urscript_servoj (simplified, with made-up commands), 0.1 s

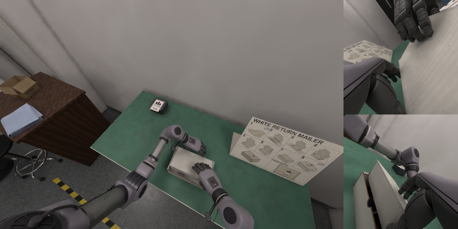R joints -16 3 120 -133 65 128, 369 -55 970, 23 27 -94, 61 71 35, 65, tips 17 8 124, 24 89 125, 5 87 125, -14 84 122, -36 83 110. L joints 21 -4 68 -132 83 94, 498 -5 909, 3 -26 -97, -10 96 -26, 83, tips 15 2 124, 25 -96 125, 5 -95 125, -15 -96 121, -38 -95 107. Torso joints 546. Base. Camera 226 32 1649, 52 25 -81, 44 -90 0
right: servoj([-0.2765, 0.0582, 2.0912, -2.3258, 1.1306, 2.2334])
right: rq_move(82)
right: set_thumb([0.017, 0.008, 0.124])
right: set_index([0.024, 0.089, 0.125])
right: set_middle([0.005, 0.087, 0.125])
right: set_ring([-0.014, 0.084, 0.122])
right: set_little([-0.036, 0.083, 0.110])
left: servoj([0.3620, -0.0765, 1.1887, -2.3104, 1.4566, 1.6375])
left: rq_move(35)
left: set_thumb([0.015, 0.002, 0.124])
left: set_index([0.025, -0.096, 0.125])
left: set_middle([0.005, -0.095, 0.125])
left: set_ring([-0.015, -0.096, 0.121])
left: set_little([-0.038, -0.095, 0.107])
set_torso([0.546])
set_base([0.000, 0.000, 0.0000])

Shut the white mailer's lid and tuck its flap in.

right: servoj([-0.2088, 0.0551, 2.0665, -2.3819, 1.2972, 2.3739])
right: rq_move(84)
right: set_thumb([0.017, 0.008, 0.125])
right: set_index([0.024, 0.088, 0.125])
right: set_middle([0.005, 0.088, 0.125])
right: set_ring([-0.014, 0.085, 0.122])
right: set_little([-0.036, 0.081, 0.112])
left: servoj([0.3554, -0.0758, 1.1968, -2.3105, 1.4588, 1.6377])
left: rq_move(34)
left: set_thumb([0.016, 0.002, 0.124])
left: set_index([0.025, -0.095, 0.125])
left: set_middle([0.005, -0.096, 0.125])
set_base([0.000, 0.000, -0.0001])
